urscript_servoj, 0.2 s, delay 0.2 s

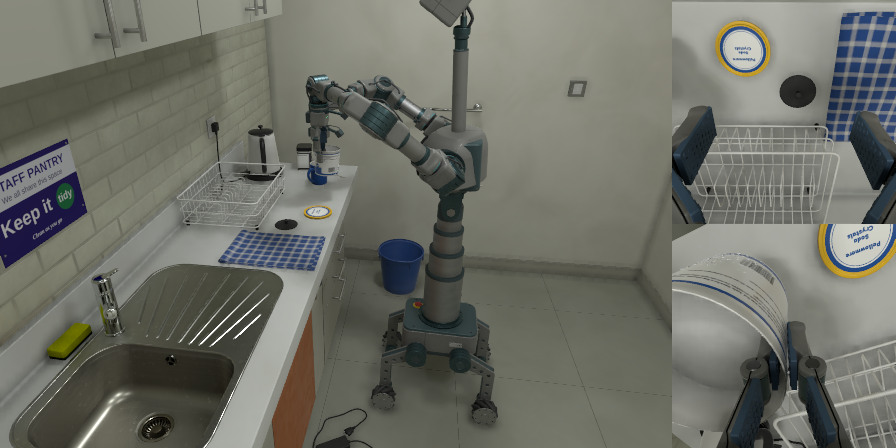R joints 128 11 -117 75 -52 83 -110, 541 -31 1092, 0 1 -100, 30 96 1, 5. L joints 142 30 -116 83 130 -97 46, 490 169 1209, 0 0 -100, 0 100 0, 96. Torso joints 322. Base. Camera 82 1803 1753, 19 -87 -45, -98 -21 -1
servoj([2.2399, 0.1946, -2.0425, 1.3021, -0.9100, 1.4419, -1.9198]) # right
rq_move(243) # right
servoj([2.4762, 0.5153, -2.0203, 1.4496, 2.2686, -1.6899, 0.8088]) # left
rq_move(0) # left
set_torso([0.322])
set_base([0.000, 0.000, 0.0000])

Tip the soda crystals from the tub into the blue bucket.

servoj([2.3249, 0.2522, -2.0261, 1.4928, -0.8787, 1.4263, -1.8126]) # right
rq_move(255) # right
servoj([2.4768, 0.5145, -2.0200, 1.4469, 2.2684, -1.6916, 0.8074]) # left
set_torso([0.321])
